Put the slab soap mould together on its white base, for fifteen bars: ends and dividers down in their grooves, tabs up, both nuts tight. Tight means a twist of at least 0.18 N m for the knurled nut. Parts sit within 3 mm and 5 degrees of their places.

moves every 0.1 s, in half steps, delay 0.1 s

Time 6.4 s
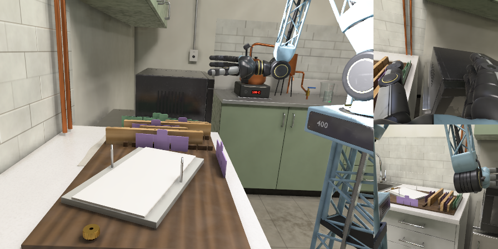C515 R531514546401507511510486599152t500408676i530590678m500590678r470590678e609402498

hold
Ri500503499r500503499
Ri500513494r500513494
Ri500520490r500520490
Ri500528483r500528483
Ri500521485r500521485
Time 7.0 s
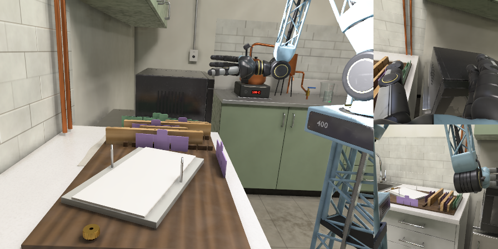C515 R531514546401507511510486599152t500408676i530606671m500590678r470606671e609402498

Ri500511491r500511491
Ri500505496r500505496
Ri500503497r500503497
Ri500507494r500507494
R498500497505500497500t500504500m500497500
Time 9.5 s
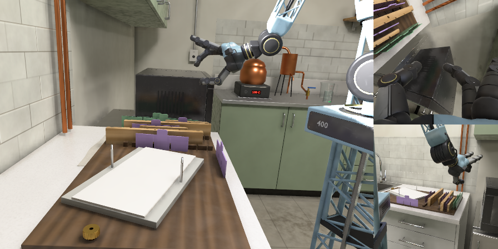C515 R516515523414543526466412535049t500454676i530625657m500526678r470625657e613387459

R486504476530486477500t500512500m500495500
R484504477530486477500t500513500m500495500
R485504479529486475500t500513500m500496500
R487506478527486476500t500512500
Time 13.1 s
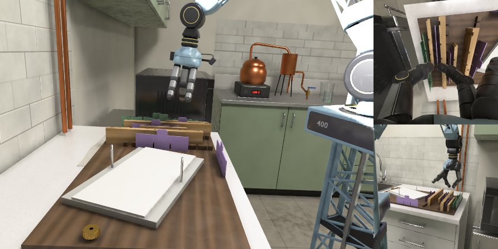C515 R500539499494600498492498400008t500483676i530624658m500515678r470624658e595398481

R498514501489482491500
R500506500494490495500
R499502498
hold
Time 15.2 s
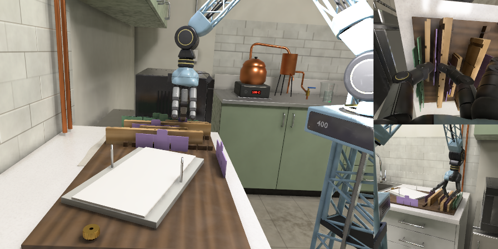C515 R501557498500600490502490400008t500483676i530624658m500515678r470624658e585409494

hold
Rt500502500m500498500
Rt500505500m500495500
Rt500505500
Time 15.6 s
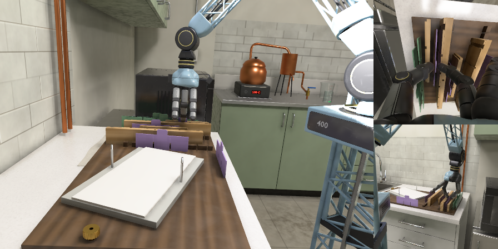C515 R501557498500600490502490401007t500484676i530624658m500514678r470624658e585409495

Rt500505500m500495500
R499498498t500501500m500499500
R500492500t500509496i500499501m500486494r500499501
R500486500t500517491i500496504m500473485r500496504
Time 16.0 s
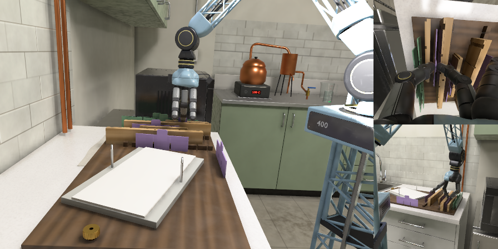C515 R501557498499600490502490401000t500487676i530624658m500511679r470624658e585409495

R500476500t500523487i500492507m500465478r500492507
R500466500i500491507r500491507
R500452500t500522488i500492506r500492506
R500444500i500492506m500466480r500492506
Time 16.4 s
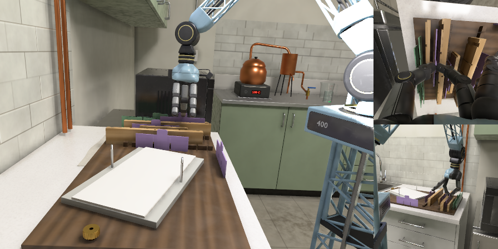C515 R501552498499600490502490400000t500489675i530615665m500509677r470615665e587407493

R502448499i500492505r500492505
R500460500
R500478500
Ri500495503r500495503
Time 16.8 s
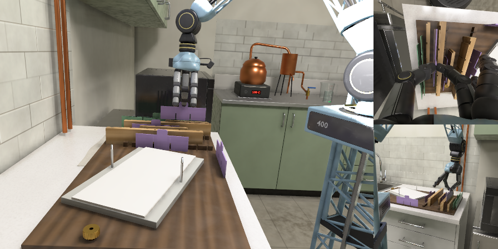C515 R501542498499600490502490400000t500489675i530606671m500509677r470606671e592403489

Ri500493504r500494503
hold
Rr500496502
R498488497500502500500i500498501r500496502
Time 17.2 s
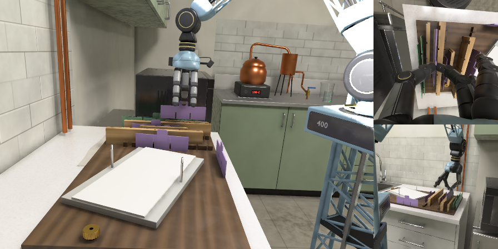C515 R501542498499600490502490401000t500489675i530600675m500509677r470600674e592403489

R494468492500506500500e510490490
R486460483500514500500e507488483
R477472470500524500500i500499500r500498501e494492477
R466492458500532500500e479498473
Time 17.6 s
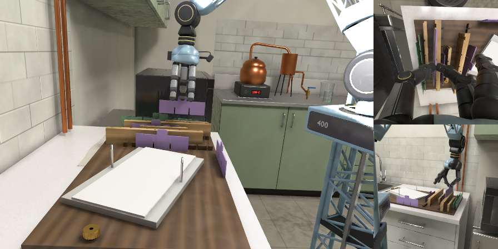C515 R499536496499600490495490401000t500489675i530599675m500509677r470597676e593401487

R459500448500536500500i500498500e472500473
R459498448500538500500i500497501r500499500
R459498448500540500500
R457500449500540500500
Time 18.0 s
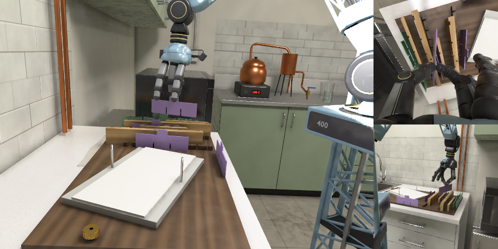C515 R491536486497600491470490405000t500489675i530596676m500508677r470595676e589401482

R458500446500538500500
R459500448500538500500
R460500450501538502500
R459500448501538502500
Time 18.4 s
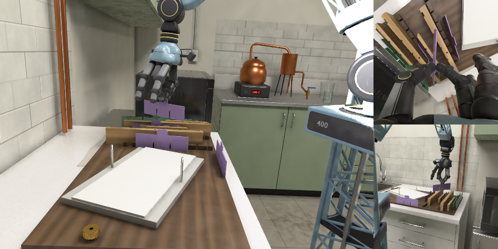C515 R483536475495600492445490417000t500489675i530595676m500508677r470595676e582401475

R458500446501538502500
R459500448498538501500
R459500448498538501500
R460498450500538500500
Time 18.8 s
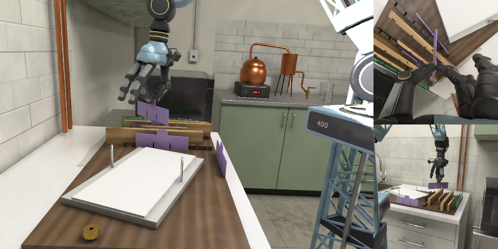C515 R473536464492599494423490437000t500489675i530595676m500508677r470595676e575402467

R458498446501538502500
R456498448501538502500
R459500448501540502500
R457500449501540502500
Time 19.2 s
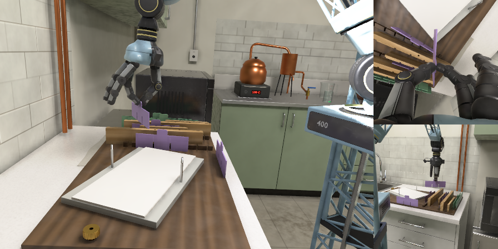C515 R466536455491599496410490457000t500489675i530595676m500508677r470595676e570404461

R459500448501538502500
R459500448501538502500
R459500448500538500500e470516464
R459500448500538500500
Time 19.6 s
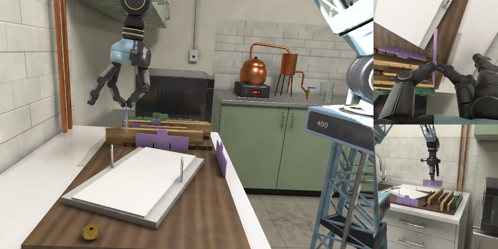C515 R457536444490599499402490484000t500489675i530595676m500508677r470595676e564406452

R457502449501538502500
R460512450499536503500
R463532450499534503500
R469552463501528502500
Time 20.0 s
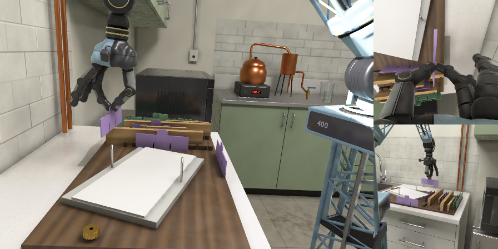C515 R449537434490599502401490510000t500489675i530595676m500508677r470595676e557410444

R476568473501520502500
R489568484500512500500
R495560493
R499542498
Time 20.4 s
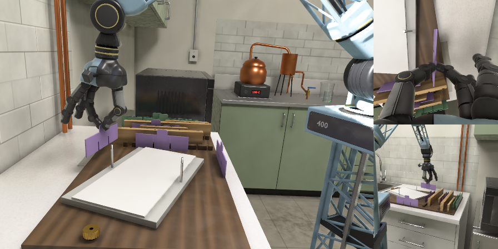C515 R445550429490599503403490523000t500489675i530595676m500508677r470595676e548417438

R500520500499500503500
hold
hold
hold
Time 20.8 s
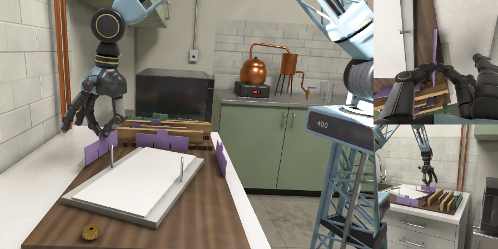C515 R445554429489599503403489523000t500489675i530595676m500508677r470595676e546419438

R501508497501500502500
R501516494
R501518494501498502500
R499514498
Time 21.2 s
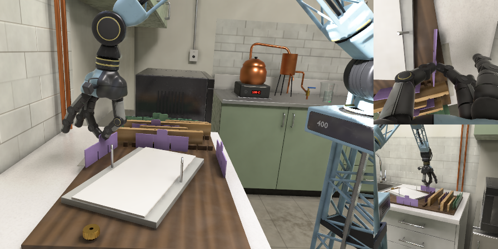C515 R445556428489599503403488523000t500489675i530595676m500508677r470595676e546420437

R501508502501500502500
hold
R500500500
hold
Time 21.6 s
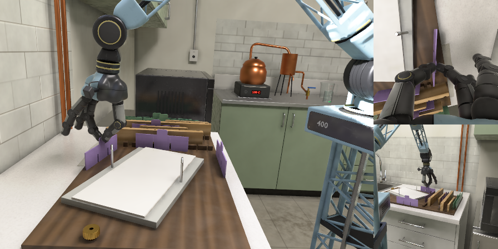C515 R445558428488599504403487523000t500489675i530595676m500509677r470595676e545420437

hold
Rt500511495m500481491
Rt500499500m500499500
Rm500501500
hold
Rt500500499
Rt500499500m500500499
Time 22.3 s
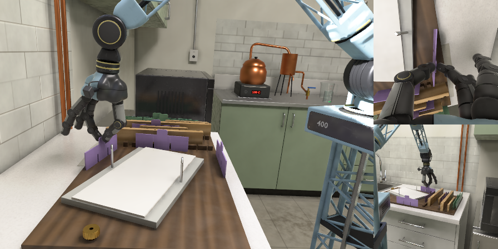C515 R445558428488599504403487523000t500487675i530595676m500511678r470595676e545420437

Rt500495500i500502499m500504500r500502499
Rt500493501i500515492m500506500r500515492
Ri500520489r500517491
Rt500498500i500520488r500516490
Ri500515489r500515489
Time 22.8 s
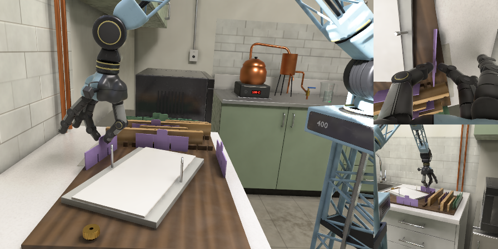C515 R445558428488599504403487523011t500482676i530607670m500516678r470607670e545420437

Ri500510492r500512490
Rr500509493
Ri500505496r500505496
hold
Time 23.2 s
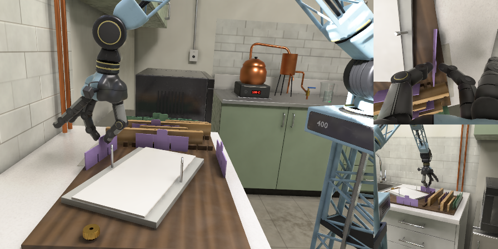C515 R445558428488599504403487523012t500482675i530622660m500517678r470622659e545420437

R500496500
R500480500i500502498
R501462502500502500500m500499500
R510458515498510501500t500501500i500501499m500498499
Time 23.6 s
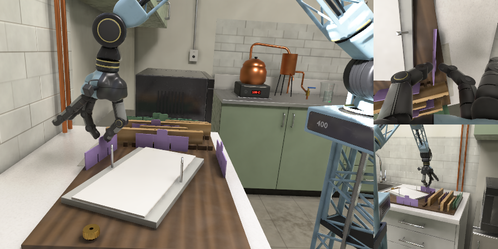C515 R445556428488599504403487523012t500482675i530623659m500517678r470625657e546420437

R519468531496520501500t500506498i500499501m500489496r500496503
R526482545492530503500t500501501i500502498m500499501r500500499
R531494552491534504500t500504498i500501499m500494498r500498501
R533498555491536504500t500498501i500503497m500504502r500503498e527478528
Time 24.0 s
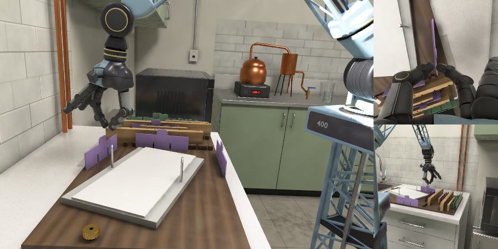C515 R449550435487599502408487538005t500484675i530622659m500512677r470622658e551415438

R534500556492538503500r500502499e525480526
R533498555492538503500i500504496
R535500554491538504500t500499501i500504496
R532498553491538504500
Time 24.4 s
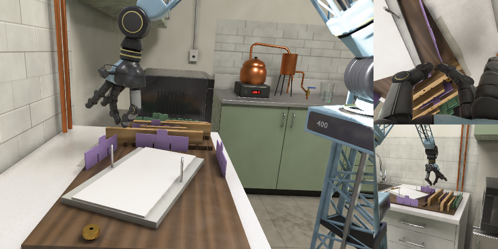C515 R455550446484599500422487561008t500483675i530622660m500514678r470625657e556410443

R534500556492538506500i500503497
R533500555493536505500
R535500554495536506500
R533500555496538508500
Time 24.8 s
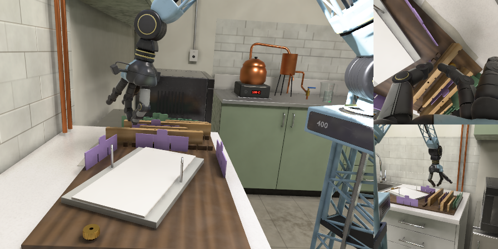C515 R462550457481598499441489580009t500483676i530621660m500515678r470625657e562407447

R535500554496538508500i500503497
R534498552497538509500
R535500554497538509500
R534500552497538509500i500503497
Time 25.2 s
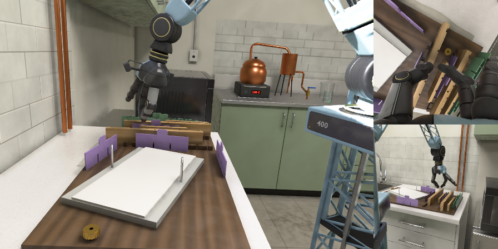C515 R469550468474597502465489593009t500483676i530620661m500515678r470625657e567403448

R532500553496536508500
R531500552497534507500i500503497
R529500545497530507500i500503497
R521504534499524506500i500506494
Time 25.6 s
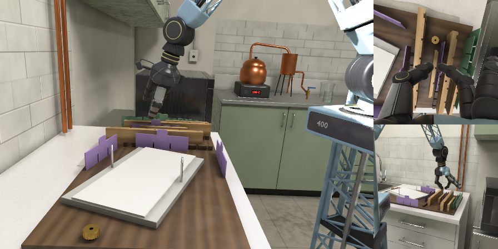C515 R475550479470595506490490599009t500483676i530618663m500515678r470625657e571401448

R516510523499516503500
R507510510500508500500i500507494
hold
R500500500i500504497
